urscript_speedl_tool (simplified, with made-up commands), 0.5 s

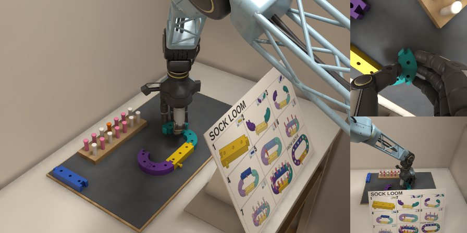R 20 766 1012, -1 100 8, -15 -9 99, 25, tips 0 -23 175, 30 19 177, 0 25 179, -30 19 177. Base. Camera 823, 1 59 81, 100 -2 0

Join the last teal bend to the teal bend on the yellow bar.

speedl(in_tool([-0.001, -0.002, 0.003, 0.00, 0.00, 0.00]), a=5)
rq_move(238)
set_thumb([0.000, 0.000, 0.000])
set_index([0.000, 0.000, 0.000])
set_middle([0.000, 0.000, 0.000])
set_ring([0.000, 0.000, 0.000])
set_base([0.000, 0.000, 0.000])
